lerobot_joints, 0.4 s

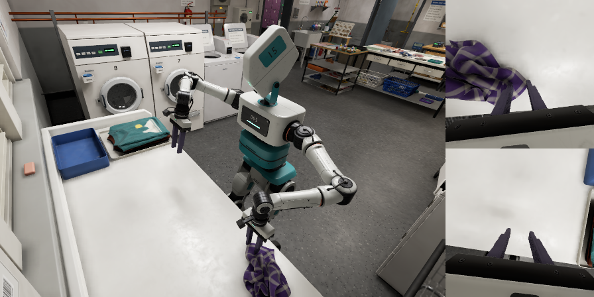R joints 114 34 -99 95 -79 86 59, 515 -143 1055, 20 3 -98, 1 -100 -3, 50. L joints 75 68 -81 98 -96 86 32, 449 395 864, 0 0 -100, 6 -100 0, 37. Torso joints 353. Base. Camera 916 750 1731, -50 -65 -57, -81 58 6
{"right_j1.pos": 114.4, "right_j2.pos": 34.1, "right_j3.pos": -99.2, "right_j4.pos": 94.9, "right_j5.pos": -78.9, "right_j6.pos": 85.8, "right_j7.pos": 59.2, "right_grip.pos": 39, "left_j1.pos": 74.8, "left_j2.pos": 68.5, "left_j3.pos": -80.6, "left_j4.pos": 97.6, "left_j5.pos": -96.0, "left_j6.pos": 86.0, "left_j7.pos": 32.0, "left_grip.pos": 29, "t1.pos": 352.6, "forward.pos": 0.0, "left.pos": 0.0, "turn_left.pos": 0.0}

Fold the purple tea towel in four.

{"right_j1.pos": 114.4, "right_j2.pos": 34.0, "right_j3.pos": -99.2, "right_j4.pos": 94.7, "right_j5.pos": -78.9, "right_j6.pos": 85.8, "right_j7.pos": 59.1, "right_grip.pos": 39, "left_j1.pos": 74.5, "left_j2.pos": 68.4, "left_j3.pos": -80.8, "left_j4.pos": 97.4, "left_j5.pos": -96.2, "left_j6.pos": 85.6, "left_j7.pos": 32.0, "left_grip.pos": 22, "t1.pos": 352.5, "forward.pos": 0.0, "left.pos": 0.0, "turn_left.pos": 0.0}
